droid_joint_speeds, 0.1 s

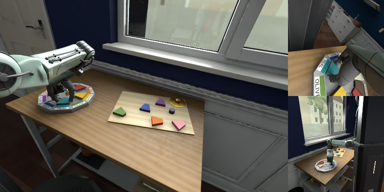R joints -55 -2 93 35 -105 -110, 159 298 43, 0 0 -100, -99 16 0, 25, tips 19 25 148, 20 83 150, 8 54 76, -14 52 67. Torso joints 780. Camera 295 -327 440, 37 76 -54, 92 -37 10

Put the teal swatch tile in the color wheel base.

[0.03, -0.01, 0.04, 0.00, -0.04, -0.01, 0.78, 0.007, -0.010, 0.002, 0.000, 0.000, 0.000, 0.000, 0.000, 0.000, 0.000, 0.000, 0.000, 0.000]
